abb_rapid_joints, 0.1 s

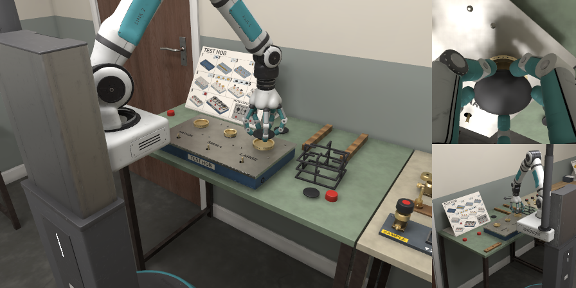R joints 24 28 113 0 39 84, 504 -200 115, 0 0 -100, -32 -95 0, 71, tips 0 -27 145, 24 -8 146, 26 34 146, -36 50 146, -43 -15 146. Torso joints 695. Base. Camera -418 -760 632, 68 57 -47, 63 -77 -3
MoveAbsJ [24.3,27.8,112.9,-0.2,39.2,84.2], vmax, fine, tool0;
g_MoveTo 71.4;
Set_thumb [0.0,-27.3,145.3];
Set_index [23.9,-8.3,146.0];
Set_middle [25.6,33.8,145.8];
Set_ring [-36.1,49.5,146.4];
Set_little [-43.4,-14.5,146.2];
Set_torso [694.6];
Set_base [0.0,0.0,0.0];

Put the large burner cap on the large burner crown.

MoveAbsJ [24.4,29.8,112.9,-0.3,37.3,84.2], vmax, fine, tool0;
g_MoveTo 56.8;
Set_thumb [0.0,-24.9,144.3];
Set_index [16.8,-5.1,142.8];
Set_middle [20.3,29.7,144.4];
Set_ring [-29.3,41.4,145.8];
Set_little [-35.4,-11.5,144.5];
Set_base [-0.1,-0.1,0.0];
